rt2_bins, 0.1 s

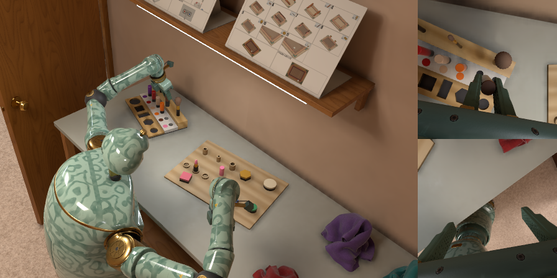R 417 -232 199, 0 0 -100, 0 -100 0, 110. L 465 592 167, 32 11 -94, 34 -94 1, 20. Base. Camera 25 -1054 1413, 28 70 -66, 94 -33 5

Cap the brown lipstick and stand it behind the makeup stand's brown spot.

0 128 128 128 128 128 128 0 127 130 114 128 128 128 255 128 128 128
